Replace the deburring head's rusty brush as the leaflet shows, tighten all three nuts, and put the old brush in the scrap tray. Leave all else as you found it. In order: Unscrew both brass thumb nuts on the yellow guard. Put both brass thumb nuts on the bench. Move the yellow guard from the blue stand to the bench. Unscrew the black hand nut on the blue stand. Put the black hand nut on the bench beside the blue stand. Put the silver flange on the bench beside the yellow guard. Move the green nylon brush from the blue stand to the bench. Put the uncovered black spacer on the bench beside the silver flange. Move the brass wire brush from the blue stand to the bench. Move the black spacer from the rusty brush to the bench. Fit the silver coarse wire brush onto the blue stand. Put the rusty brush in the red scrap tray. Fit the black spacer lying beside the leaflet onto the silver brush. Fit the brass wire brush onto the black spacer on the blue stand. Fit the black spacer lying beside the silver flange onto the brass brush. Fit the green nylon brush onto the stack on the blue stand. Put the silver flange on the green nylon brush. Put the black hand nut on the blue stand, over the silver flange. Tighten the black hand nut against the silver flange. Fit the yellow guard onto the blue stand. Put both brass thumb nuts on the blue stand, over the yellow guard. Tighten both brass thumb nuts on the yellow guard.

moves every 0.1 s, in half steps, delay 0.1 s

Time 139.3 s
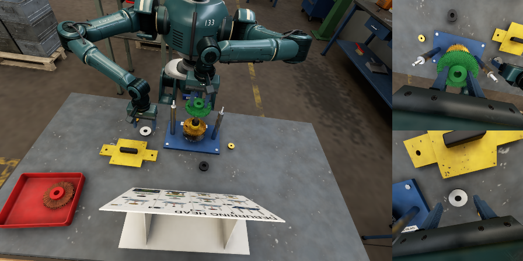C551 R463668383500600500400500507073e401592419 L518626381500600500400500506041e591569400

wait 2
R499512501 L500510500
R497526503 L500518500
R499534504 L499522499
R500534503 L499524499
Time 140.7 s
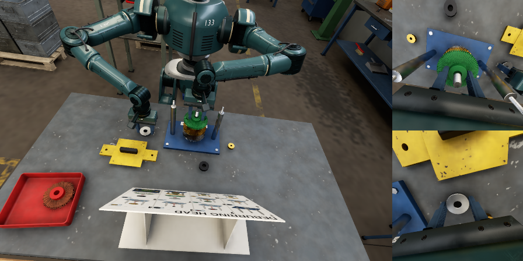C551 R463677383500600500400500507051e402596419 L518645381500600500400500507041e590578397

hold
hold
L500502500500500500518
hold
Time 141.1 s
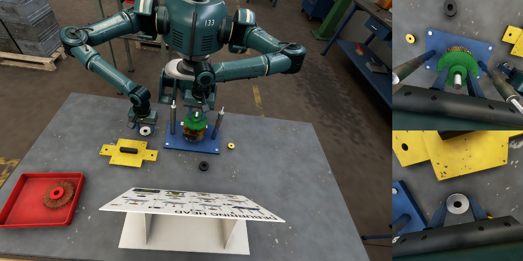C551 R463677383500600500400500507051e402596419 L518645381500600500400500507042e590578397

hold
hold
hold
hold
L500484500
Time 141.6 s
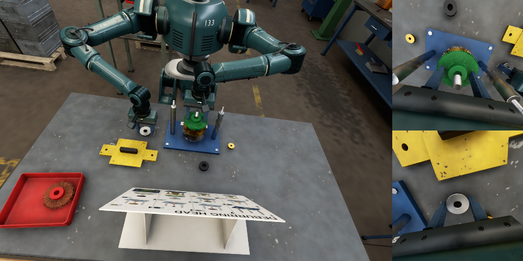C551 R463677383500600500400500507051e402596419 L518645381500600500400500507059e590578397

L500468497500498500500
R500488500 L502462482500484500500
R501476496 L507470465500466500500
R510460482 L519486439500442500500
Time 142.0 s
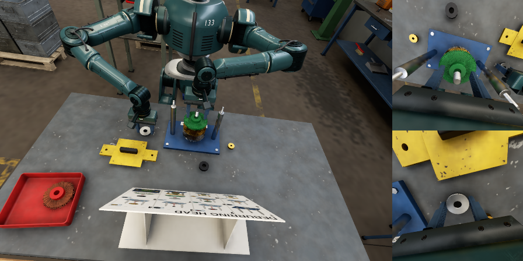C551 R463676383500600500400500507051e402596419 L518640379500600500400500502059e590576398

R519446465 L532504418501422501500
R533436445 L547518414501410501500
R544432434 L560526421500404500500e514510503
R554428435 L570532434499402499500e524510507
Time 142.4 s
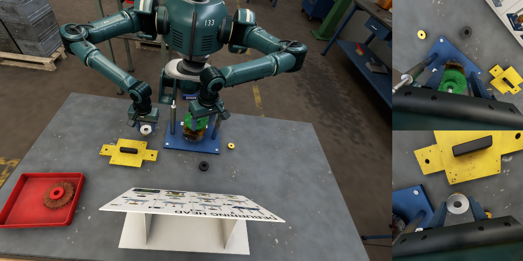C551 R468664374500600500400500507051e409590413 L526641362500600501418500443059e592577398

R560426441 L579534447499402499500e534512511
R564428451 L588534464499402501500e544510516
R569426459500498500500 L595532474499402501500
R575424473 L595528485500408500500
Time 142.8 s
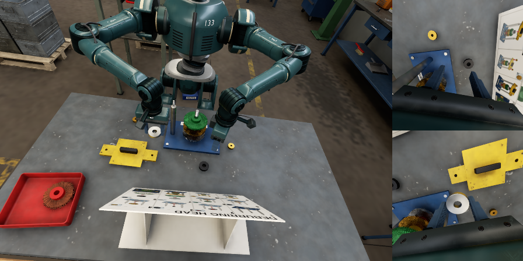C551 R481648362500600500400500507051e423584406 L544648351500600500478500403059e600579401

R578424490 L592524493500418500500
R581428510 L575518499500440500500
R583432527 L552512502500460500500
R579444546 L524506502499480499500
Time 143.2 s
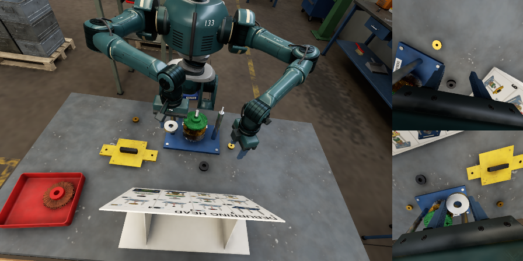C551 R496634361500600500400500506051e434579403 L560652350499600500527500404059e608581405

R575452558e542464500 L507502501
R568472571
R558494572
R538516555
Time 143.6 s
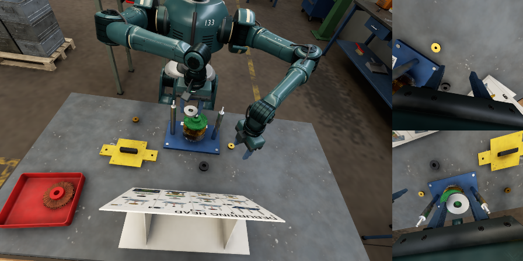C551 R513624375500600500400500506051e445572403 L564653350500600500536500407059e610581406

R518528530
R507522513
hold
hold
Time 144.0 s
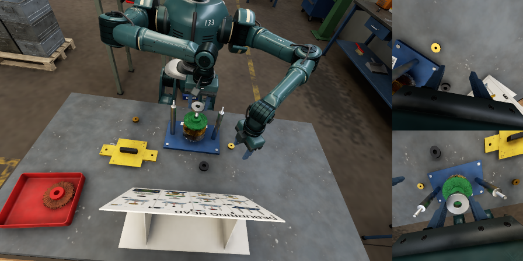C551 R517628381500600500400500506051e446573402 L563653350500600500536500407059e610581406

hold
hold
R501508499
R501516499
R501522499
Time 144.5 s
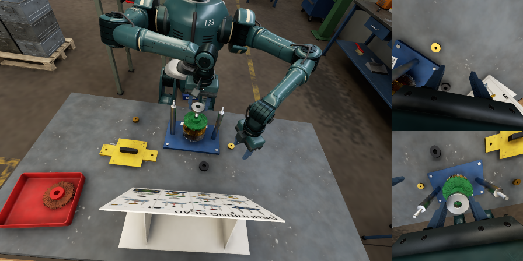C551 R518630380500600500400500506051e446574402 L563653350500600500536500407059e610581406

R500524500
R499532501
R500540500
R500538500
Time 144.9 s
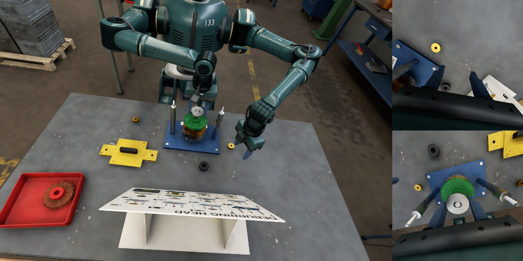C551 R518637380500600500400500506051e446578401 L563653350500600500536500407059e610581406

R500530500
R500516500
hold
hold
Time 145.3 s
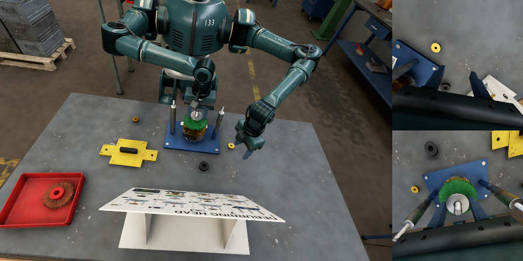C551 R518641380500600500400500506051e446580401 L563653350500600500536500407059e610581406

R500502500500500500518
hold
hold
hold
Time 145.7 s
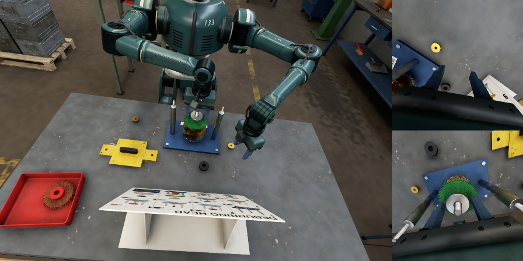C551 R518641380500600500400500506066e446580401 L563653350500600500536500407059e610581406

hold
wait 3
R500484500
R499468499500500500520 L499500499500500500504
R492460483 L484506496
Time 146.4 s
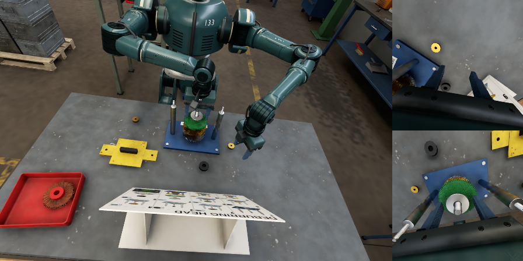C551 R518639380500600500400500506070e446578401 L563653350500600500536500407059e610581406

R480462466 L466516491501498501500
R462472445 L445526487501496501500
R447484429 L428530484500494500500
R434500428 L419534484500492500500
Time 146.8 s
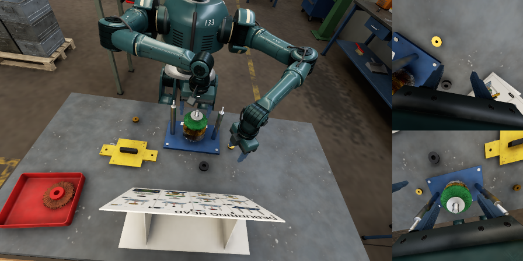C551 R512632372500600500400500506089e443577402 L555657348499600500537501407063e602584401

R427514435 L418536483500492500500
R421526443 L421536483500492500500
R418532452 L427532486500494500500
R415540463 L443524488499496499500
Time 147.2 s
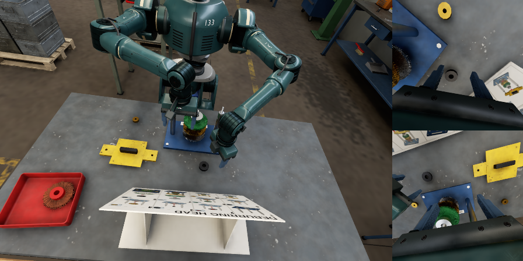C551 R498635359500600500400500506089e437579402 L540664345500600501542501409063e590588396

R414544473e452514511 L460516491497496500500
R414548481 L480510497499498501500e479498496
R414550487
R415554494
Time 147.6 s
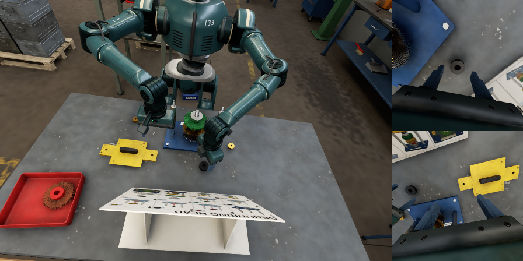C551 R479644353500600500400500506089e426583405 L531668343500600500545500411063e581590394

R417552498
R418552502
R421550505
R436540507
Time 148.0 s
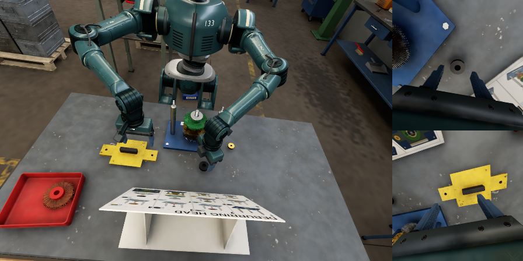C551 R461655352500600500400500506089e415589410 L531668343500600500545500411063e581590394

R456528504
R479514501
hold
hold
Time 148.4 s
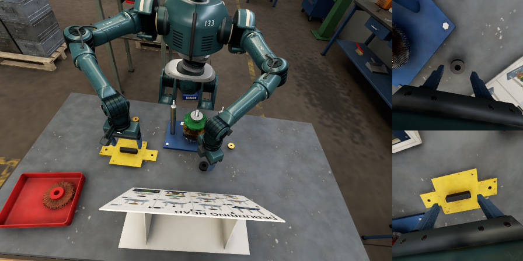C551 R451662353500600500400500506089e409592413 L531668343500600500545500411063e581590394

hold
hold
L499514499
L499528499
R500500500 L499536499
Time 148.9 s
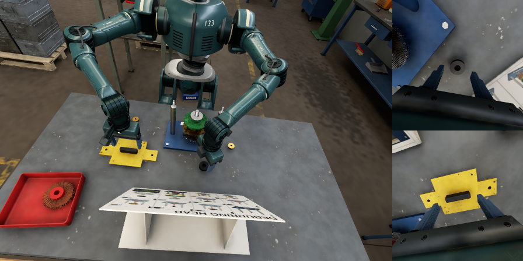C551 R451662353500600500400500506089e409592413 L530671343500600500545500410063e580592393

L500534500
L500526500
L500518500
hold
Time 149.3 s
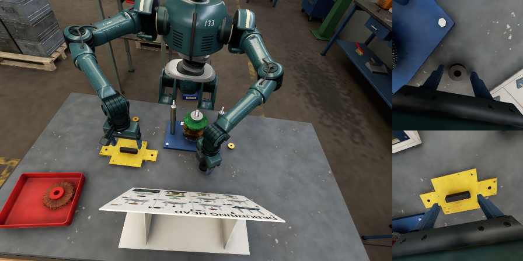C551 R451662353500600500400500506089e409592413 L530676343500600500545500411063e579595393

hold
L500500500500500500466
hold
hold
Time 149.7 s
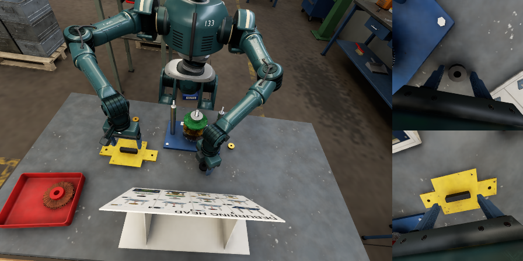C551 R451662353500600500400500506089e409592413 L530677343500600500545500411053e579595393

hold
hold
hold
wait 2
L500488500
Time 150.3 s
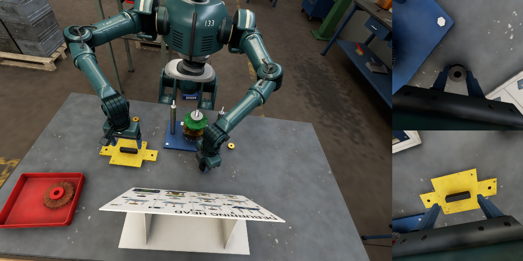C551 R451662353500600500400500506089e409592413 L530677343500600500545500411040e579595393

L499474501500496500500
L497450506500472500500
L497432511500446500500
L496416518500424500500
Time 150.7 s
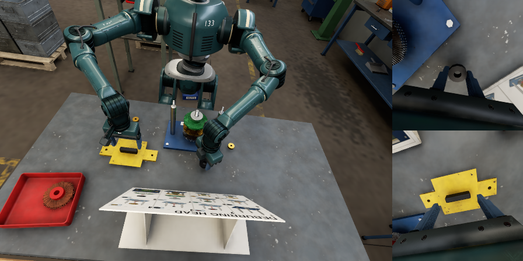C551 R451662353500600500400500506089e409592413 L530669344500600500557500418040e580592393

L493412524500412500500
L491414528503406500500
L490418530503404500500
L489424534500406500500
